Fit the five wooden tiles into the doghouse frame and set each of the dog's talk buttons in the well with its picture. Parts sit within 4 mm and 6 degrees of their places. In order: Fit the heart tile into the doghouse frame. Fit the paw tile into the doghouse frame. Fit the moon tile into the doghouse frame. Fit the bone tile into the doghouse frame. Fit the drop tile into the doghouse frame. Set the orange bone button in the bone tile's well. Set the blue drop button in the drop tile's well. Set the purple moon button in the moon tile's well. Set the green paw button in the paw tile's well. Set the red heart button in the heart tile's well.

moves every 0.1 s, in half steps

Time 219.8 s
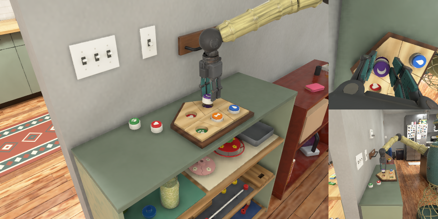C531 R543625487505600504563500422044e654530499

R500506497500498500500
R500516497
R499518499
R499514499
R500510500501500499500
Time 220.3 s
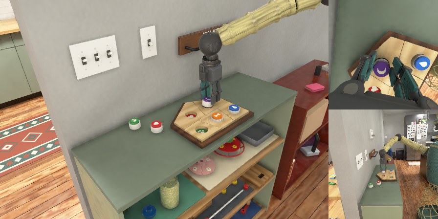C531 R543629487505600504563500423044e653531500

R503506500
R500504500504500495500
R498504499507500492500e476496494
R495506496509500489500e467492492
R495506496511500488500
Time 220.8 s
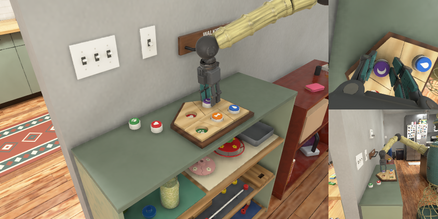C531 R543630487510599509563500423044e649530499

R495506496508500491500
R498504496505500494500
R500502497
R498500499501500498500
hold
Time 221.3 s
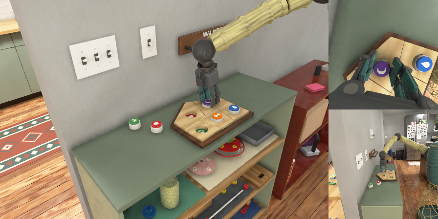C531 R543631486516598513563500423044e643528497

hold
R500500500500500500514
hold
hold
hold
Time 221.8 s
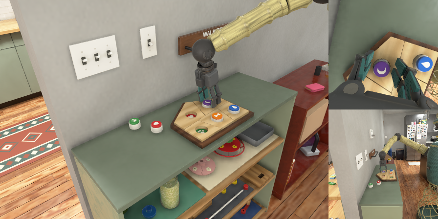C531 R543631486516598513563500423058e643528497

R500496500
R500480500
R495460496499502502500
R477442487497514503500e498484490
R453438477495528506500e481484486
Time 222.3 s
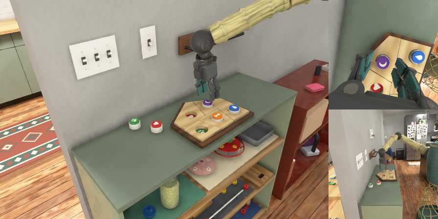C531 R539622485514598510557500418058e644526495

R425462464494544510500e453488480
R406488455494556516500e436494478
R399502451495562517500e429498478
R398504450495564517500e430498473
R396506451498562520500e430494468
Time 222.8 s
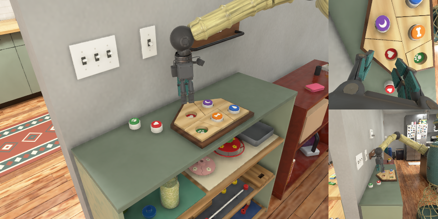C531 R513619472503600500506500400058e627524489

R396506451500562521500e431488460
R396506451503562521500e428482452
R399506451506562521500e423478443
R398506453507564519500e419474429
R398506455510562519500e411476416
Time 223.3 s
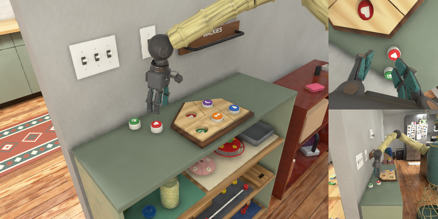C531 R485620459487599508449500414058e605519474

R404506461512556516500e412482412
R412508470511550512500
R430512492508536509500
R448514510505520507500
R470514519503508505500
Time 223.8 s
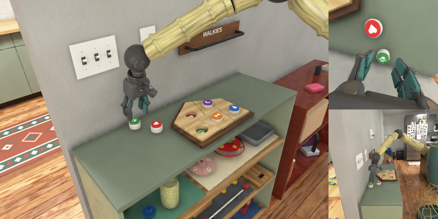C531 R466623456484597519423500436058e586519456

R483510517
R492504509502500501500
hold
hold
hold
R495518509e492518509
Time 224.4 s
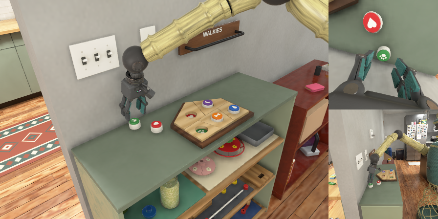C531 R464624458483596520423500437058e584520455

R490536518e487530512
R492544515e485528508
R496538505e487520502
R501522498
R501510498
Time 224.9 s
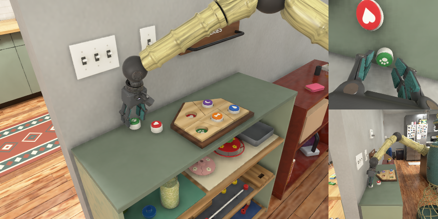C531 R463633460483597520423500437058e581526457

hold
hold
R498498499500500500482
hold
hold
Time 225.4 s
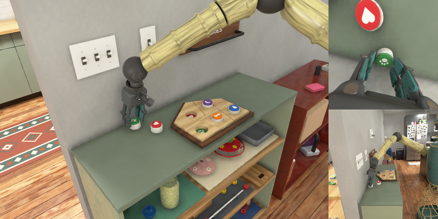C531 R463634460483596520423500437044e581527457

hold
hold
hold
R503480497
R509456489
R532438472e532452497
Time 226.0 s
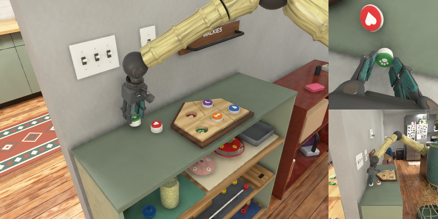C531 R464628459483596520423499437044e582523456

R559436454498500499500e549436498
R587450456495500496500e565432504
R608470465494502495500e575438515
R619486474492502493500e581448523
R620494478491500492500e581456526
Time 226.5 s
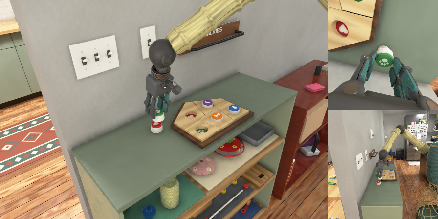C531 R491618449485597517423499437044e601506458

R620498478491500492500e581464526
R620498478492502493500e582466525
R616500480494502492500e579472522
R607502482494502492500e571478520
R584514486494500495500
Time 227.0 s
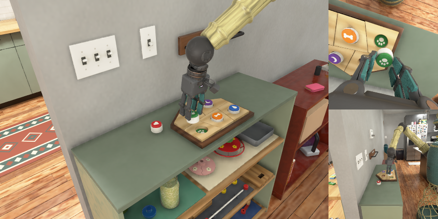C531 R521618443490599511422499437044e623497464

R557524489495500496500
R529528494
R510524498
hold
R500502500
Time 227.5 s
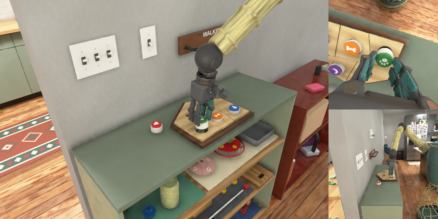C531 R527624443491599510422499437044e625496465

hold
hold
R498508499
R500516500
R500518500e491512508
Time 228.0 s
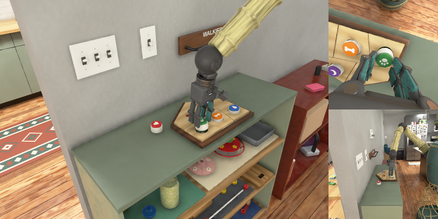C531 R527626443491599510422499437044e624497465

R500516500e493512508
R499512502e493506502
R499508502502500501500
R500504500505500504500
R503506497508500507500
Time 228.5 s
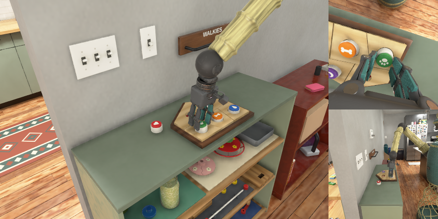C531 R526629443490599511422499437044e623497465

R504506495512500508500
R502506494512500508500
R502504494509500508500
R504506495506500505500
hold
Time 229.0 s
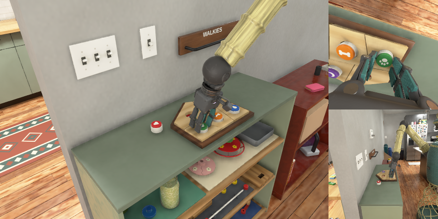C531 R527631442483597520422499437044e620491455

hold
hold
R500500500500500500515
hold
hold
hold
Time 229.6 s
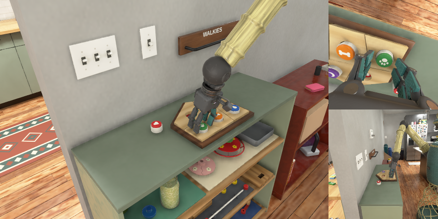C531 R527631442483597520422499437059e620491455

R500488500
R500468500e523492504
R482450503495494496500e527506527
R452440509488484489500e516538557
R423456518482474481500e478556555
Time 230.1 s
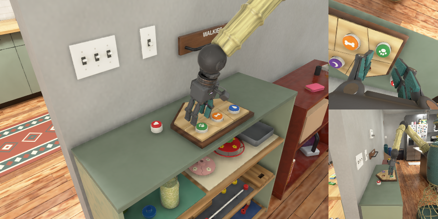C531 R523620442486598515426499433059e624494461

R401488522477466475500e428558522
R391508518477464472500e392560493
R390512515480464472500e385578494
R403512516483468474500
R423516518486474480500
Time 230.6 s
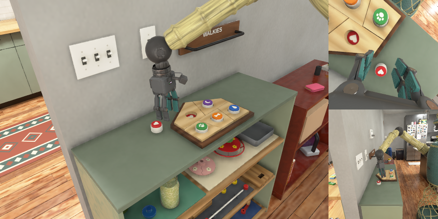C531 R498620447508600496448500414059e598513463

R447516512492480485500
R472518505498488493500
R489516501500496497500
R499508502500500500500
R502502501
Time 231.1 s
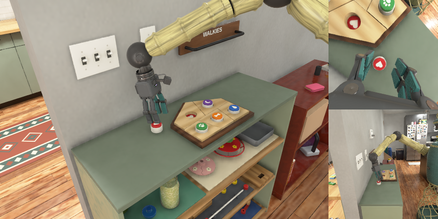C531 R488624450519598491459500409059e588523462

hold
hold
R503520505
R505540510
R503544508e495522512
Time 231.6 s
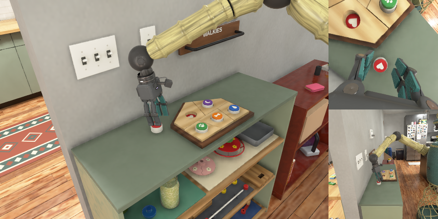C531 R488629451519598491459500409059e588525463

R500536503e494520510
R500522500
R500510497
hold
R500500500
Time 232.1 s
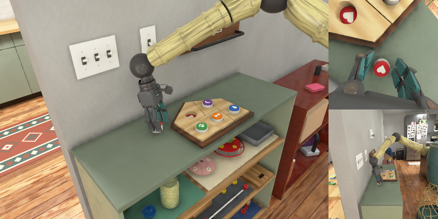C531 R488634451519598491459500409059e586528464

R500500500502502501481
hold
R500500500500500500500
R500500500
hold
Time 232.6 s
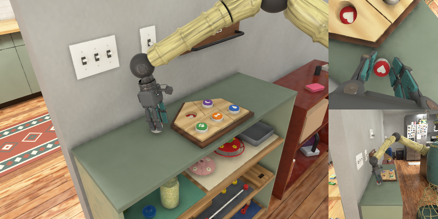C531 R488634451518598492459500409044e587528464

hold
R501478498
R504454501500502500500
R525432508500510503500
R552428519503520505500e570440517
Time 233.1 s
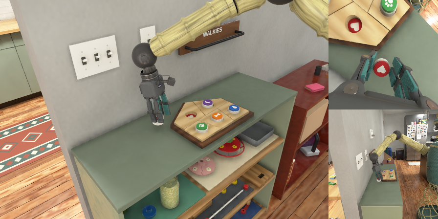C531 R490626452517598491456500410044e591522464

R581448532505530507500e595436528
R602476539505540510500e607434527
R603492540506542508500e605440520
R596498536508538507500e591450511
R576510529506530505500
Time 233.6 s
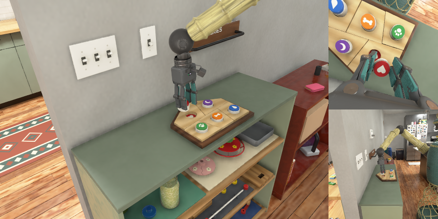C531 R516619462506600493428499431044e618505470

R554522521504520504500
R526526510503510500500
R507522501
R500514500
R500504500
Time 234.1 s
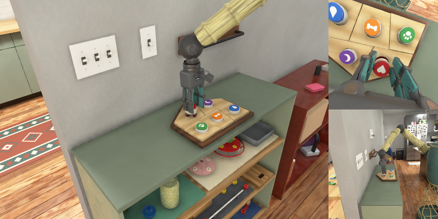C531 R523625464504600495422500438044e622503470

hold
hold
R498508499
R498516499
R500518500
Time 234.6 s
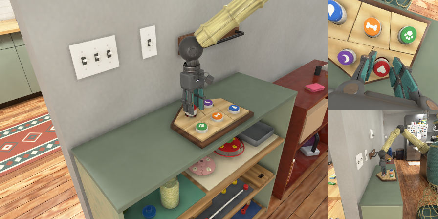C531 R523627465504600495422500438044e622503470

R500514500
R500510497
R501508496498500499500
R501506498495500496500e498514514
R499504502492500493500e498522520
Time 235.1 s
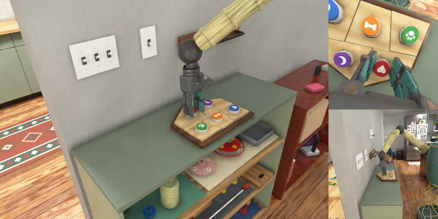C531 R523629464506600493422500438044e620505472

R497506503488500492500
R497506503488500492500
R497506503491502492500
R497506503494500495500
hold
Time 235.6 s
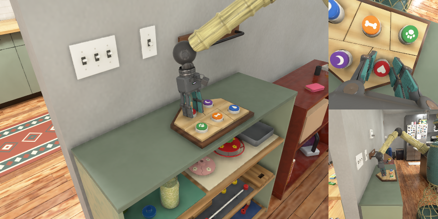C531 R522631465512598484422500438044e618512476

hold
hold
R498498499500500500515
hold
R501500498
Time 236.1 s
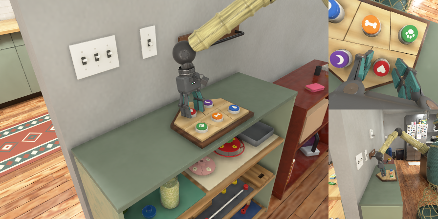C531 R522631465512598484422500438059e618512476

hold
R500488500
R500468500
R505444494500500500521
R513420482e534462485
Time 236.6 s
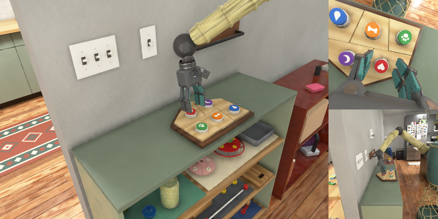C531 R523622464512598484422500438069e621509475

R522412469e544456483
R533420457e548454479
R535434454e544458477
R533448460e537466482
R524464470e528476487
